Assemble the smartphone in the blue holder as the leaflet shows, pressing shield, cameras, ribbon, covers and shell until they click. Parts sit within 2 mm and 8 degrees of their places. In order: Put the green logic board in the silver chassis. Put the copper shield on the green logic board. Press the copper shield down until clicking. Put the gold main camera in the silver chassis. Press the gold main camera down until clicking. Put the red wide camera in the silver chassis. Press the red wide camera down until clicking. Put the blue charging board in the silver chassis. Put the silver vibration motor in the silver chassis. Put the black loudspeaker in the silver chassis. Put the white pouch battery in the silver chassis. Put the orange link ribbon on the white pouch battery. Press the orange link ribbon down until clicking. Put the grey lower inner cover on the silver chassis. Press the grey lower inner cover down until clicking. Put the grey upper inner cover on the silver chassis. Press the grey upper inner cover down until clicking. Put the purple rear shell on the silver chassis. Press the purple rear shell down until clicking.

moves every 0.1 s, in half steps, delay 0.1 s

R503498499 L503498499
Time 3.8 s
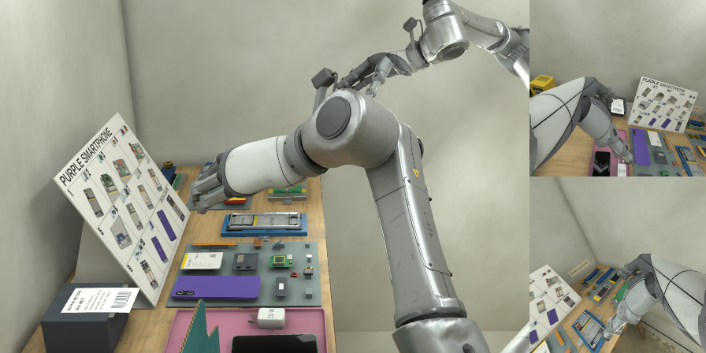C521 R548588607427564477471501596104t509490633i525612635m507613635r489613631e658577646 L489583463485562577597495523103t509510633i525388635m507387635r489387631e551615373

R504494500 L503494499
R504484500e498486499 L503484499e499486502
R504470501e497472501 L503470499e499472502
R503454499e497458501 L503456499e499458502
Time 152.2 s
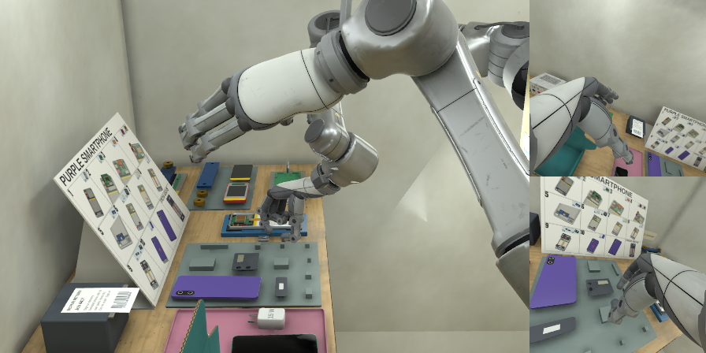C521 R501645541472595489422484561012t516531622i518571624m507547580r489543571e537558605 L491552431467562571589495546103t509510633i525388635m507387635r489387631e573583360

R503502446507464492500e486486474
R505504446505464491500e486484469
R505508446503464491500e488486474
R504510448503462491500e492492482
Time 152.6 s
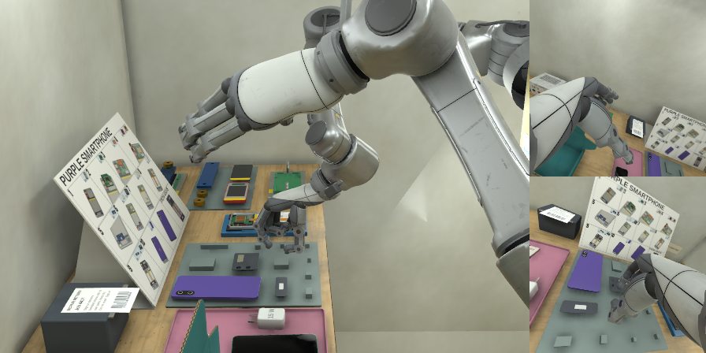C521 R502646529481597487408487538012t516531622i518571624m507547580r489543571e534555600 L491552431467562571589495546103t509510633i525388635m507387635r489387631e573583360

R502512454505464491500
R503516463503466491500
R502514473503470491500
R500510487501478492500
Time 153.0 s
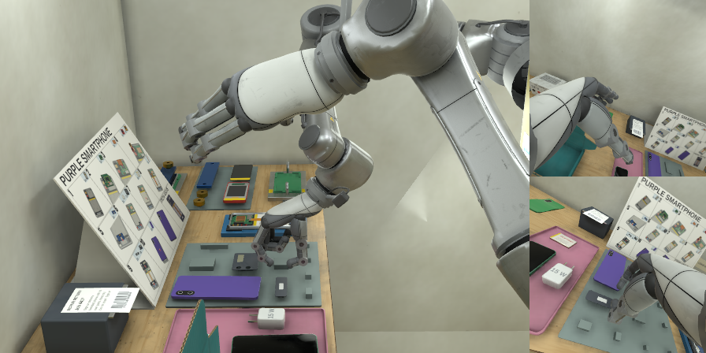C521 R502650520491599487401493513012t516531622i518571624m507547580r489543571e532553595 L491552431467562571589495546103t509510633i525388635m507387635r489387631e573583360

R501508496500486494500
hold
hold
R501498503
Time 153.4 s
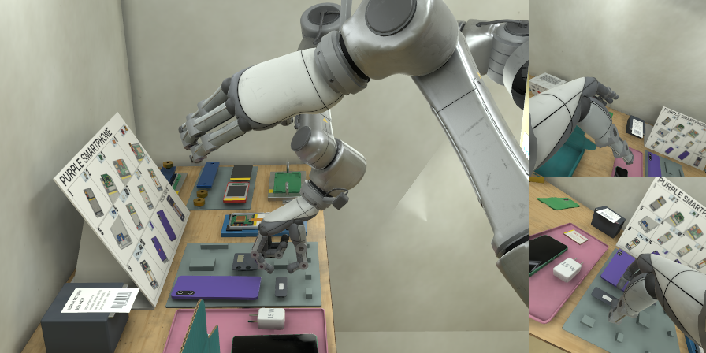C521 R502651518496599488400496504012t516531622i518571624m507547580r489543571e532553595 L491552431467562571589495546103t509510633i525388635m507387635r489387631e573583360

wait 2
R503508497
R503516491
R502524490
R501526492500502500500
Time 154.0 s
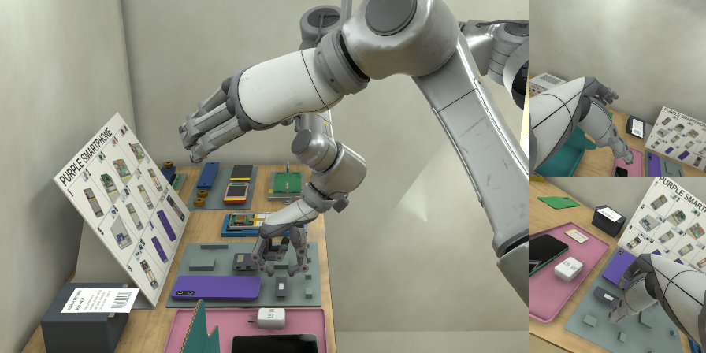C521 R502654517496599488400496504012t516531622i518571624m507547580r489543571e531555593 L491552431467562571589495546103t509510633i525388635m507387635r489387631e573583360

R503522497
R503512499
R502504501
hold
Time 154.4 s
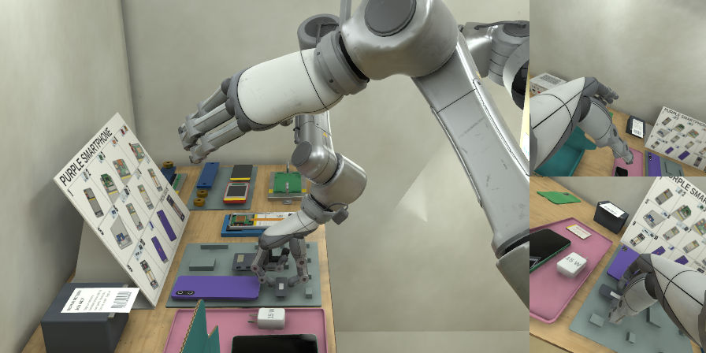C521 R502658516496599488400497505012t516531622i518571624m507547580r489543571e531558592 L491552431467562571589495546103t509510633i525388635m507387635r489387631e573583360

hold
Rt500502500i500498500
Rt501505500i501495500
Ri501495500
Rt500501500i500498499
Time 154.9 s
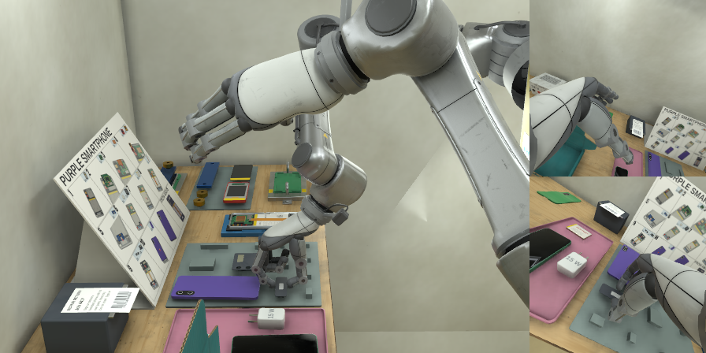C521 R502658516496599488400497505006t517535622i519567624m507547580r489543571e531558592 L491552431467562571589495546103t509510633i525388635m507387635r489387631e573583360

Rt500504499i500495498m500500498r500500498
Rm500500496r500500497
Rr500500497
R501494503m500500497r500500497
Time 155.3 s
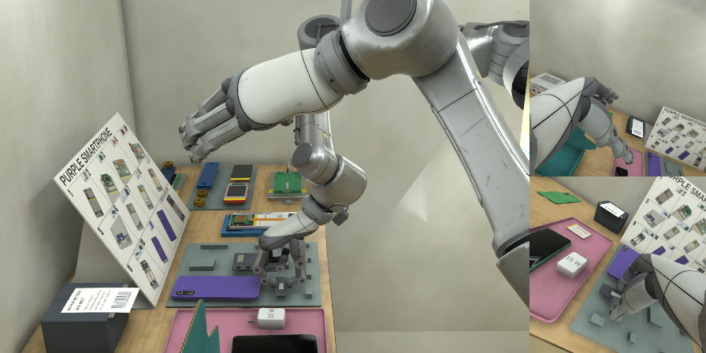C521 R502658516496599488400497505005t517535622i518566623m507547577r489543569e531558592 L491552431467562571589495546103t509510633i525388635m507387635r489387631e573583360

R501490503m500500497r500500497
R502484501t500504499m500500497r500501497
R502482501
R502478501m500501498r500501498
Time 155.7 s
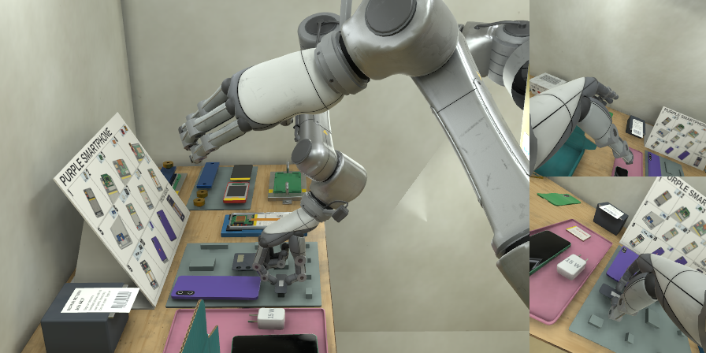C521 R502656516496599488400497505005t517535622i518566623m507547574r489544565e531557592 L491552431467562571589495546103t509510633i525388635m507387635r489387631e573583360

R503478503
R503484503
hold
hold
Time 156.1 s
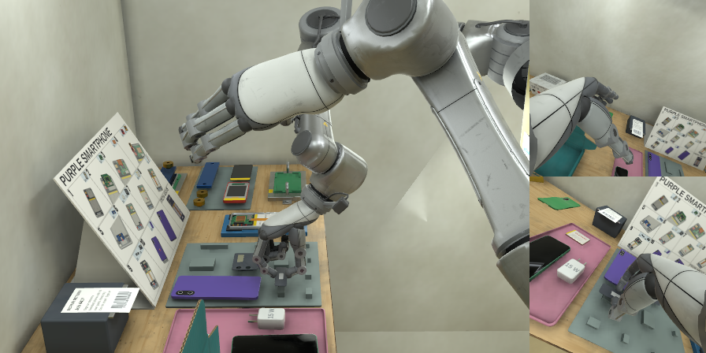C521 R502652516496599488400497505005t517535622i518566623m507548572r489545564e531554593 L491552431467562571589495546103t509510633i525388635m507387635r489387631e573583360

hold
R503488510
R505476521
R508468548
R511470574501500498500
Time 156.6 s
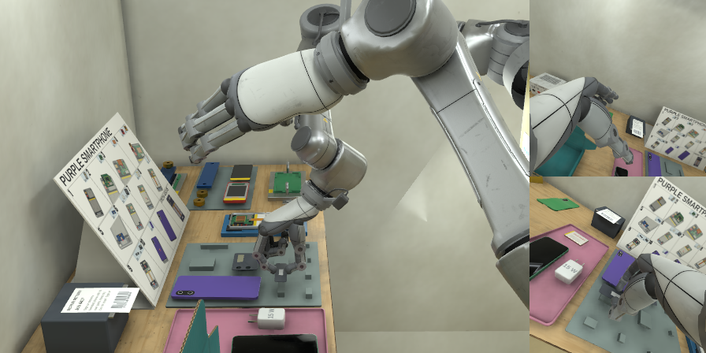C521 R502650518496599488400496505005t517535622i518566623m507548572r489545564e532552595 L491552431467562571589495546103t509510633i525388635m507387635r489387631e573583360

R511476596e547462575
R513482607
R514488610501500498500
R514494610
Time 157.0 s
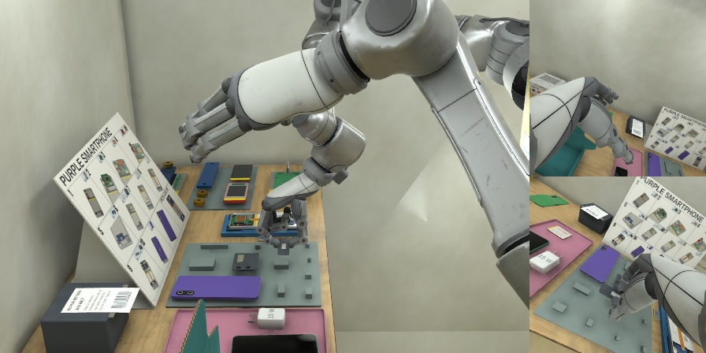C521 R504645536496599488400497505005t517535622i518566623m507548572r489545564e542545611 L491552431467562571589495546103t509510633i525388635m507387635r489387631e573583360

R514500612
R514504610501500498500e573480568
R514508610e572482559
R513512607501500498500e568488551
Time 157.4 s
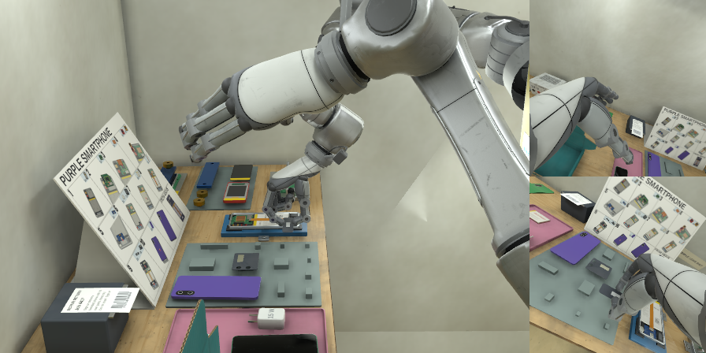C521 R508645559498599488400498505005t517535622i518566623m507548572r489545564e558541628 L491552432467562571589495546103t509510633i525388635m507387635r489387631e573583360

R515520604e564496545
R513524597e553500535
R511530574
R506532551
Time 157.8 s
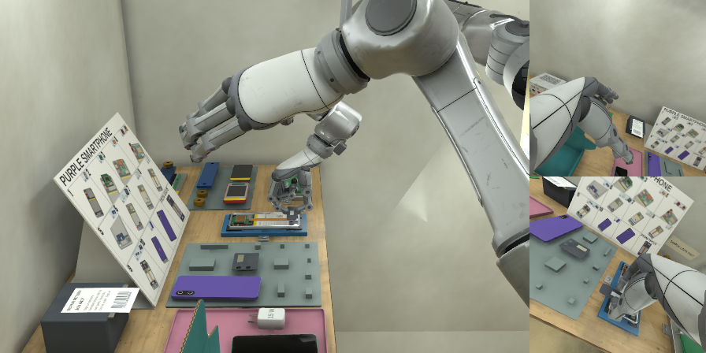C521 R510649581499599488400499505005t517535622i518566623m507548572r489545564e572539637 L491552432467562571589495546103t509510633i525388635m507387635r489387631e573583360

R505528527501500498500
R502518511
hold
R503500499
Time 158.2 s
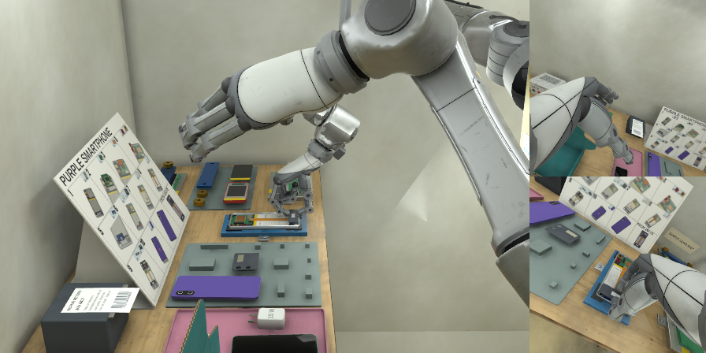C521 R511655588499599488400500505005t517535622i518566623m507548572r489545564e574542639 L491552432467562571589495546103t509510633i525388635m507387635r489387631e573583360

hold
hold
hold
hold
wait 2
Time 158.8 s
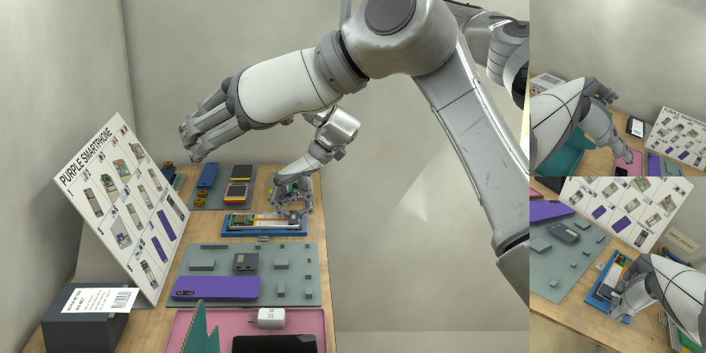C521 R511655588499599489400500505005t517535622i518566623m507548572r489545564e574542639 L491552432467562571589495546103t509510633i525388635m507387635r489387631e573583360

R502500501
R502502501
hold
R503502499501500503500
hold
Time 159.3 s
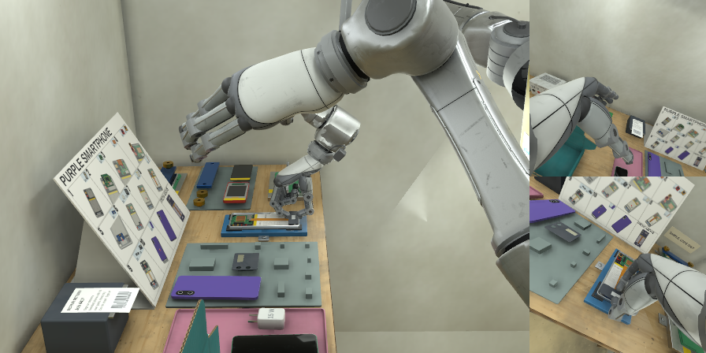C521 R511656588499599489400500505005t517535622i518566623m507548572r489545564e574543640 L491552432467562571589495546103t509510633i525388635m507387635r489387631e573583360

hold
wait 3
Rt500502499i500498499m500499501r500500502
Rt500499500i500502500m500500502r500499505
Rt499497500i499504500m500499507r500499506
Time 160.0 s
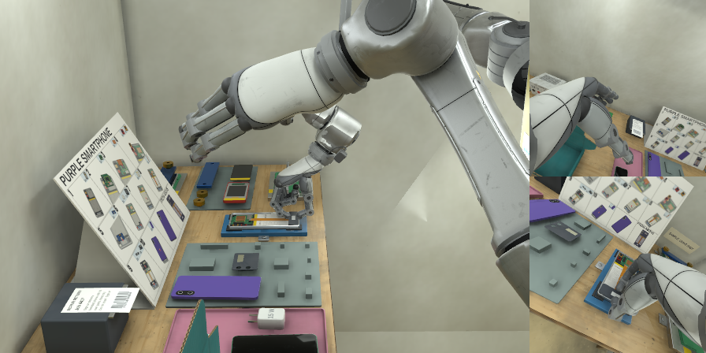C521 R511656588498599489400499505005t517535622i518566623m507548572r489545564e574543640 L491552432467562571589495546103t509510633i525388635m507387635r489387631e573583360

Rt499496500i499504500r500499505
Rm500500505
hold
R502496501r500500501
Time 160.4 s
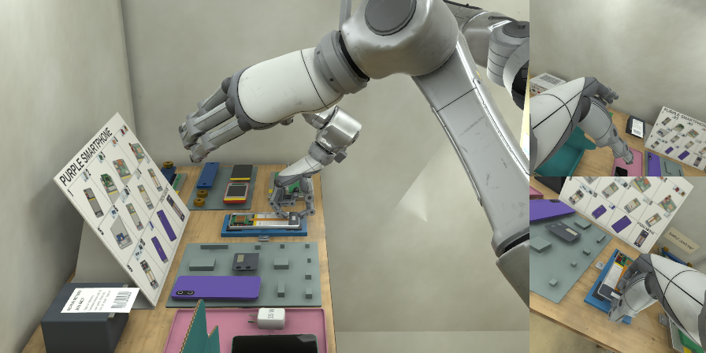C521 R511656588498599489400499505011t517532622i518570624m507547580r489543571e574543640 L491552432467562571589495546103t509510633i525388635m507387635r489387631e573583360

R504492500t500498500i500502500
R515484499501500496500t499495500i499505500
R526478499502500494500t499492500i499508500
R535476498505498491500t499490500i499510500
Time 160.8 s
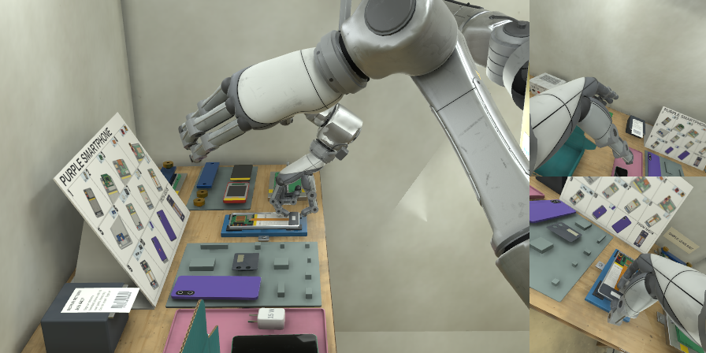C521 R513654588500599490400501505016t516528622i517574624m507547580r489543571e575542640 L491552432467562571589495546103t509510633i525388635m507387635r489387631e573583360

R540480496509498488500t498489503i499510503
R531486497508500490500t498491504i499508504
R520492497505500493500t499495503
hold
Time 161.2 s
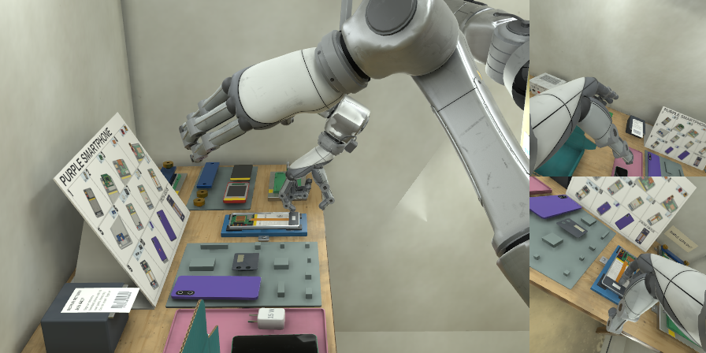C521 R520651588506600494400507505035t514516626i516586627m507547580r489543571e578537640 L491552432467562571589495546103t509510633i525388635m507387635r489387631e573583360

hold
hold
Rt500499500
hold
hold
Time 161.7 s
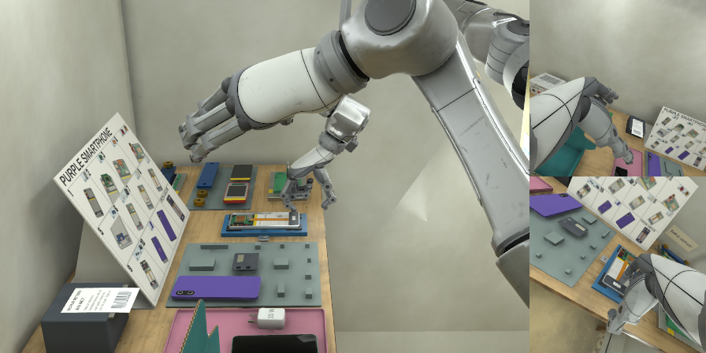C521 R520650588507600495400507504036t513515626i516587628m507547580r489543571e578537640 L491552432467562571589495546103t509510633i525388635m507387635r489387631e572583360

R502510501498500499500
R502520501496500500500
R502522501
R502518501
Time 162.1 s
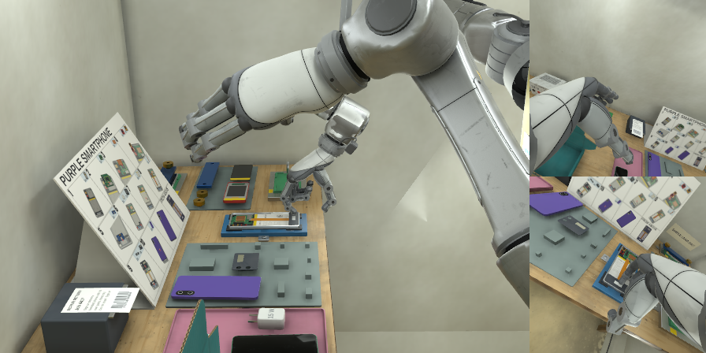C521 R520653588507600493400508504037t513514626i516587628m507547580r489543571e577538640 L491552432467562571589495546103t509510633i525388635m507387635r489387631e573583360

R503516499
R504522500i500502501
R504526500e476512489
R504530500i501503503e474512488
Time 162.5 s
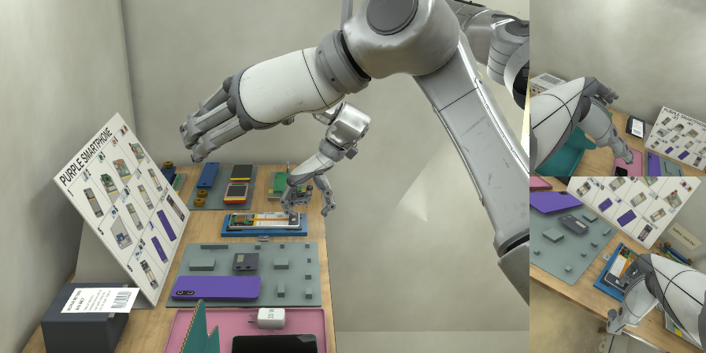C521 R520655588505600493400506504036t513514626i516585626m507547580r489543571e576540640 L491552431467562571589495546103t509510633i525388635m507387635r489387631e573583360

Ri501504504e478512490
R509526499i501506505
R511526500501500492500i501507506
Ri500508507
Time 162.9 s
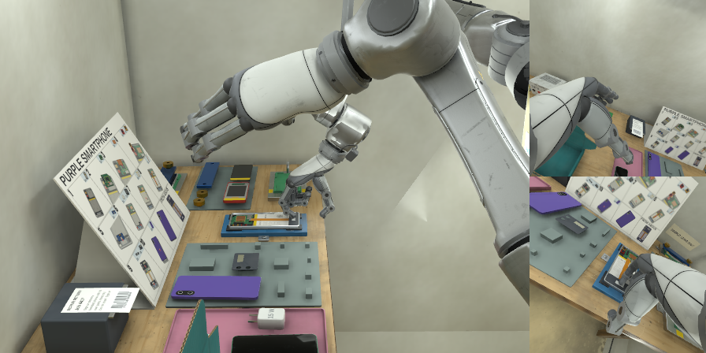C521 R519655588503600493400504505035t513514626i516583624m507547580r489543571e575541640 L491552431467562571589495546103t509510633i525388635m507387635r489387631e572583360

Ri500509507
R509526499i500510506
R509518499i500511506
R509508499i501512505
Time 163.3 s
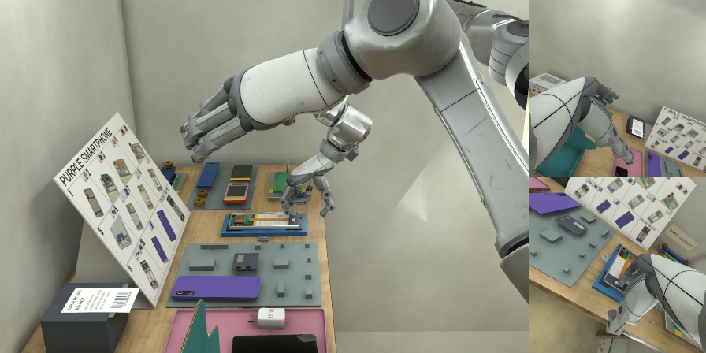C521 R519655588503600493400503505035t513514626i516583626m507547580r489543571e576541640 L492552431467562571589495546103t509510633i525388635m507387635r489387631e572583360

R507500498
R505494498i501511502
R503488499i500510501
R503484499
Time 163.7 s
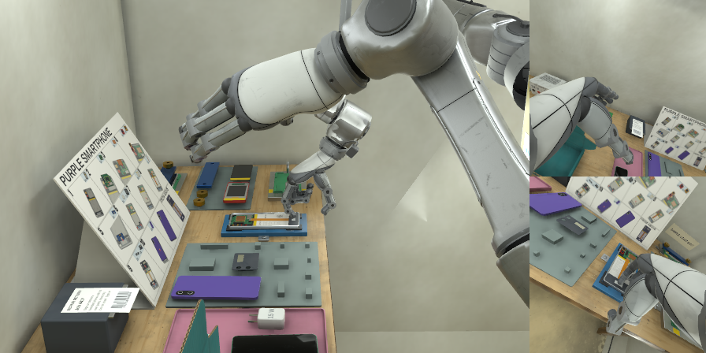C521 R520653588505600493400506505038t513514626i517589631m507547580r489543571e577539640 L491552432467562571589495546103t509510633i525388635m507387635r489387631e572583360

R504482500i499497498
R504484500i499493497
Ri500493497
Ri500496499
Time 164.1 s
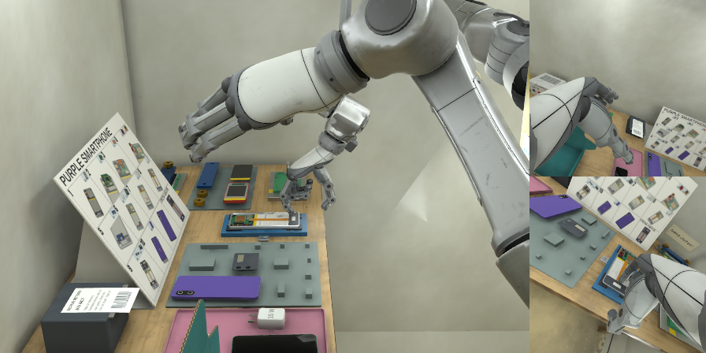C521 R520650587507600493400507505038t513514626i516591629m507547580r489543571e578537640 L491552432467562571589495546103t509510633i525388635m507387635r489387631e572583360

hold
hold
hold
hold
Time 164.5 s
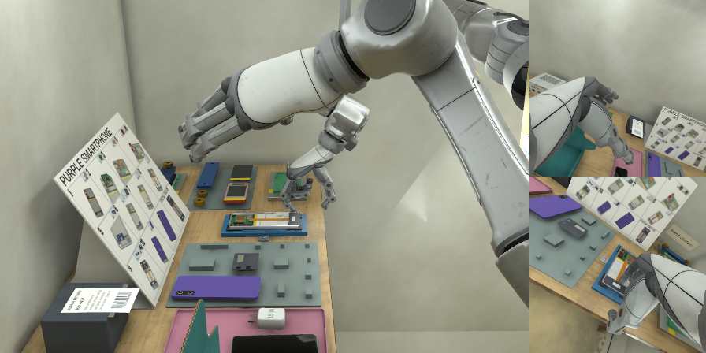C521 R520650588507599493400508505037t513514626i516587628m507547580r489543571e578536640 L491552432467562571589495546103t509510633i525388635m507387635r489387631e572583360

R498490493500500506500t501503497i500497497
R491480484501500513500t500503501i500497500m500500499r500500499
R478478466503500520500t500501500i500500499m499500500r501500500
R465480446502500524500t500501500i500500499m500500501r501500500
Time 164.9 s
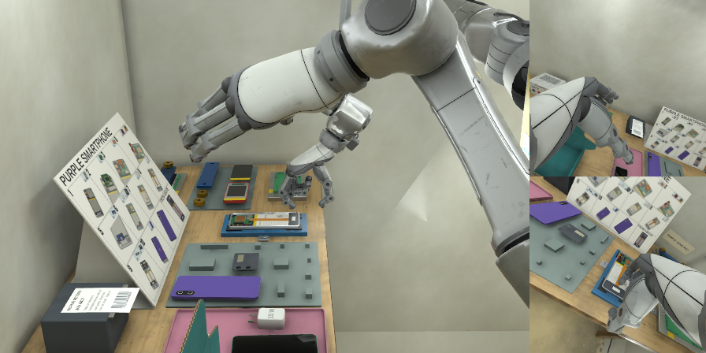C521 R518648586501600494400501505033t514516626i516584627m507547580r489543571e579537640 L491552432467562571589495546103t509510633i525388635m507387635r489387631e572583360

R453484431499500525500t500503500i500496499m500500499r500500499
R447488425499500525500t500500499i500499499m501500500r499500500
R443494423497498525500t500501500i500499500e426534458
R443498423494498521500t500503499i500498499m500500498r500500498
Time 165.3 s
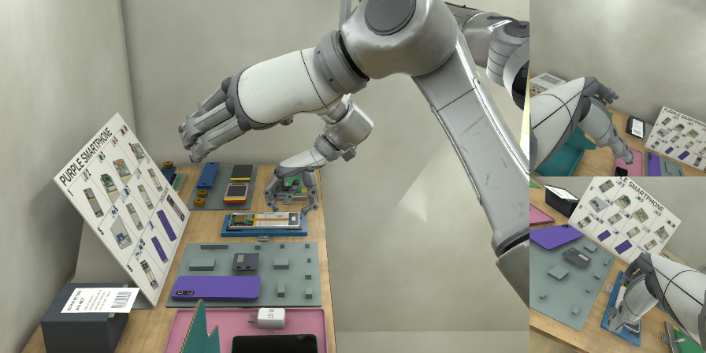C521 R507645571484599494401484505031t514518625i516583626m507547580r489543571e569542636 L491552432467562571589495546103t509510633i525388635m507387635r489387631e572583360

R443502425492500510500t500499500i500501500m499500500r500500501
R442506427493500497500t500502499i500498499m500500499r500500499
R440508426495498490500t500499499i500502500m500500502r500500501
R444512432497498484500m500500501
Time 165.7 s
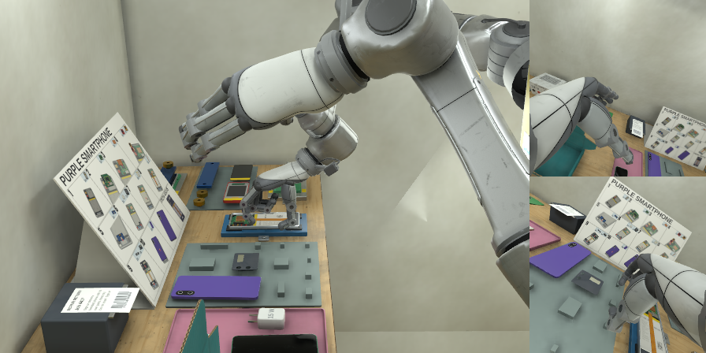C521 R493646554482598489402482505029t514519624i516582625m507547579r489543570e551548623 L491552432467562571589495546103t509510633i525388635m507387635r489387631e573583360

R455516445498500482500i500502500
R466518460498500482500e457496443
R482518478499500485500e469498457
R491512490500500489500e481498471
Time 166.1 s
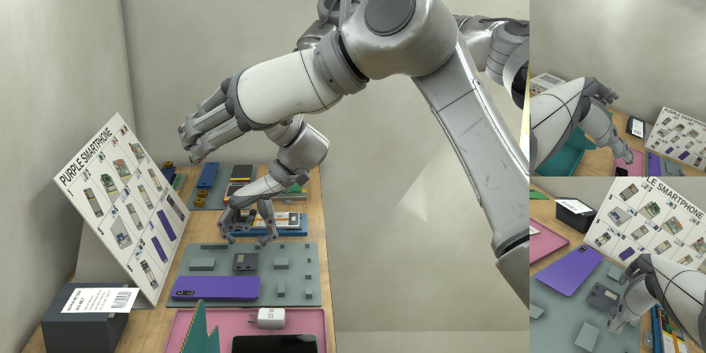C521 R485650544494599488400495505031t514518624i516584625m507547580r489543571e542547611 L491552431467562571589495546103t509510633i525388635m507387635r489387631e573583360

R498506499500500494500
hold
hold
hold
hold
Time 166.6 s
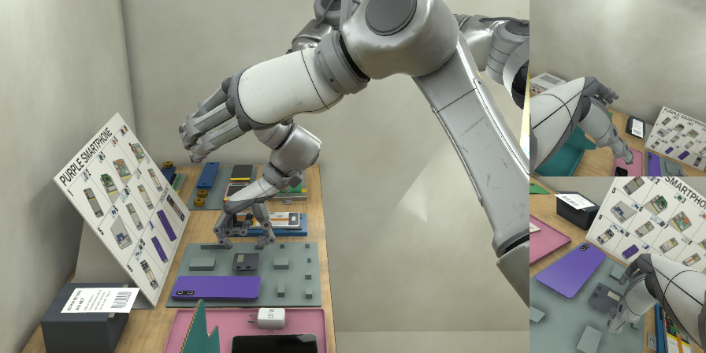C521 R485651544497599488400498505031t514518624i516584625m507547580r489543571e541546610 L491552431467562571589495546103t509510633i525388635m507387635r489387631e573583360

R504506495
R503516491
R502524490
R501526492
R502520494
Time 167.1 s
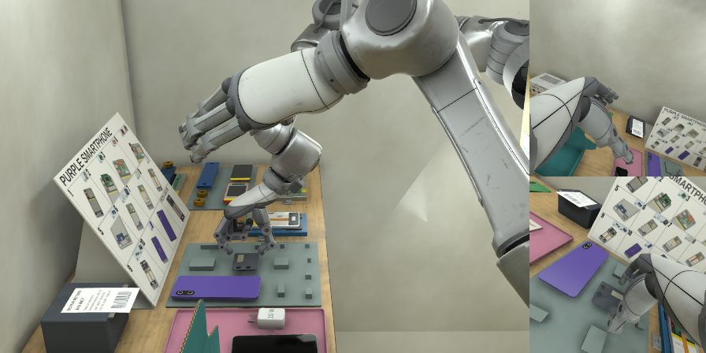C521 R485654542497599488400498505031t514518624i516584625m507547580r489543571e540549608 L491552431467562571589495546103t509510633i525388635m507387635r489387631e573583360

R503512499
hold
hold
hold
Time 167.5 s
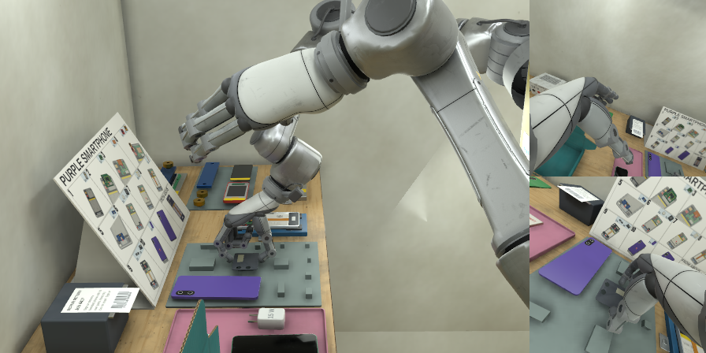C521 R485658542497599488400498505031t514518624i516584625m507547580r489543571e539552607 L491552431467562571589495546103t509510633i525388635m507387635r489387631e573583360

Rt500503498i500497498
Rt501504498i501495498
Rt500501500i500501500
Rt500502499i500498499m500500499r500500499
Rt500503499i500497499m500500496r500500497
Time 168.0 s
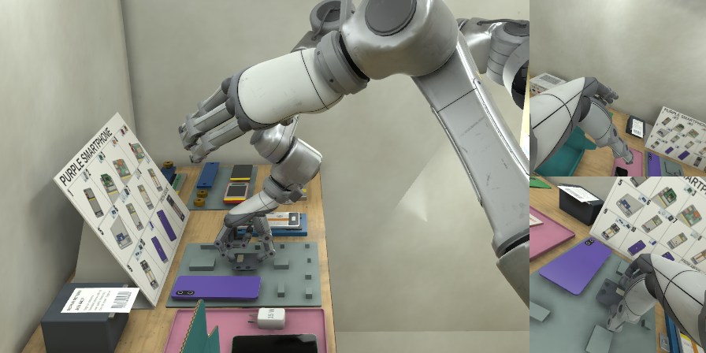C521 R485658542497599488400498505027t515521622i517581623m507547580r489543571e539552607 L491552431467562571589495546103t509510633i525388635m507387635r489387631e573583360

Rt500503499
R502496501t500503500i500496500m500500497r500500497
R502494501m500500497r500500497
R502488501m500500497
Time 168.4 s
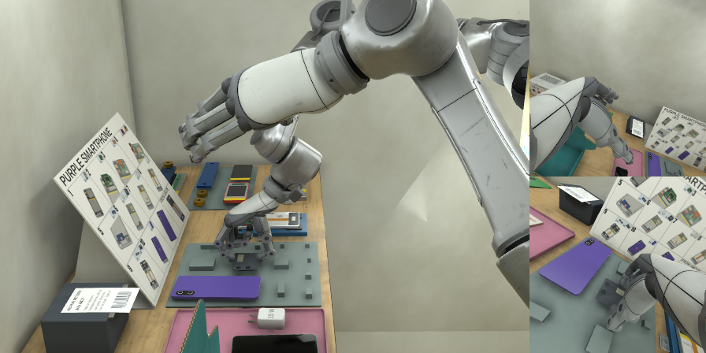C521 R485657542497599488400498505026t515521622i517580623m507547576r489543568e539552607 L491552431467562571589495546103t509510633i525388635m507387635r489387631e573583360

R502482501t500504499i500496499m500500497r500501498
R502478501r500501498
R502476501r500501498
R502480501r500501499
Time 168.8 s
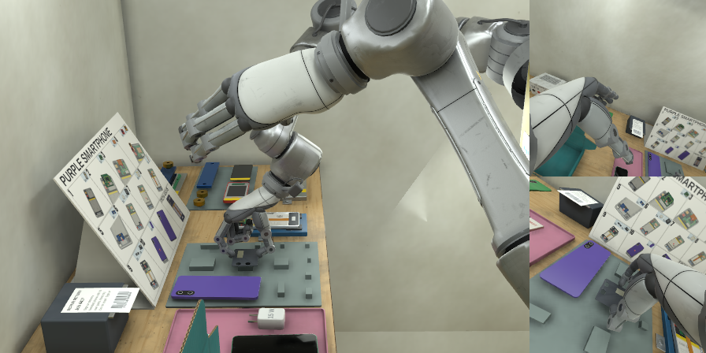C521 R485655542497599488400498505026t515521622i517580624m507547572r489544565e539549608 L491552431467562571589495546103t509510633i525388635m507387635r489387631e573583360

hold
hold
hold
R501488509
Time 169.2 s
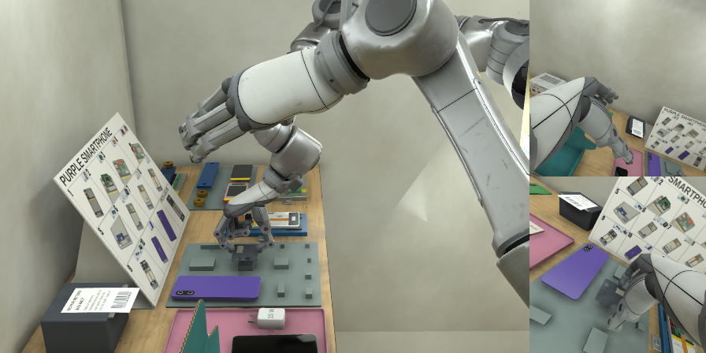C521 R485652542497599488400498505026t515521622i517580624m507547572r489545564e540548608 L491552431467562571589495546103t509510633i525388635m507387635r489387631e573583360

R501478522
R499474549
R498478574
R495484594e542474548
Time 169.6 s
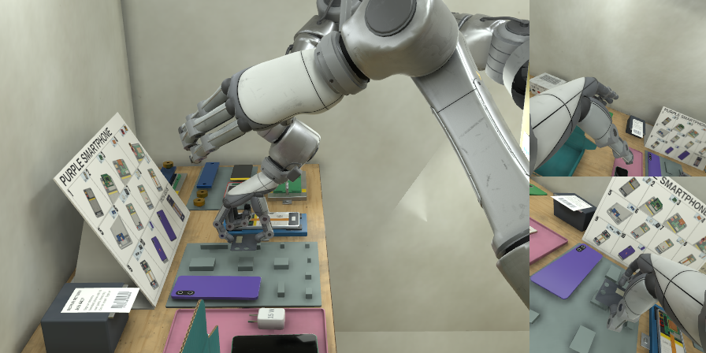C521 R484648548497599488400498505026t515521622i517580624m507547572r489545564e543545612 L491552431467562571589495546103t509510633i525388635m507387635r489387631e573583360

R494490602e543478546
R493496604e541488543
R493504604e537492537
R495512600499502502500e530496528
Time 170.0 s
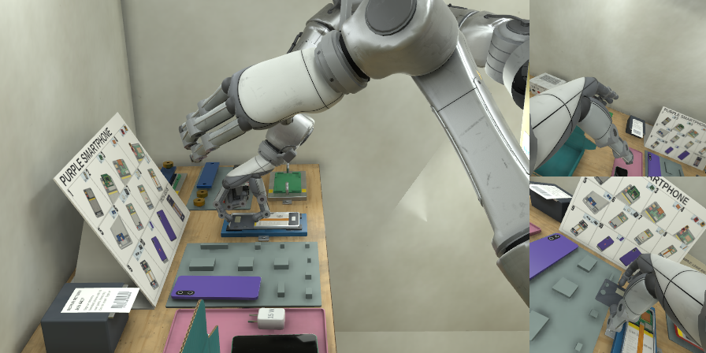C521 R482647572497599488400498505026t515521622i517580624m507547572r489545564e554540624 L491552432467562571589495546103t509510633i525388635m507387635r489387631e573583360

R495518592
R498524574
R497526554
R500522530
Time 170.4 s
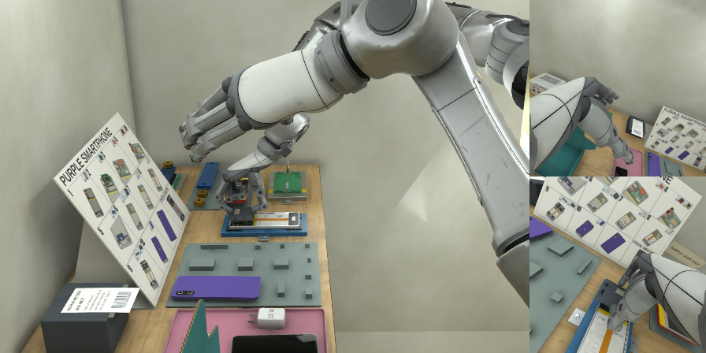C521 R481652588496599488400497505026t515521622i517580624m507547572r489545564e558541628 L491552432467562571589495546103t509510633i525388635m507387635r489387631e573583360

R500516511
R502508501
R503502499
hold
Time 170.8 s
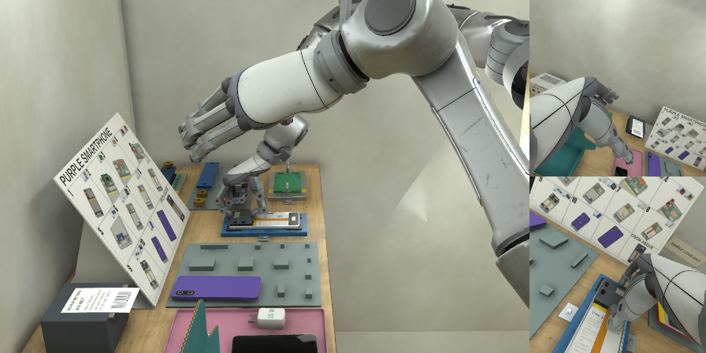C521 R481655590496599488400497505026t515521622i517580624m507547572r489545564e558543628 L491552432467562571589495546103t509510633i525388635m507387635r489387631e573583360

hold
hold
hold
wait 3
R503498499
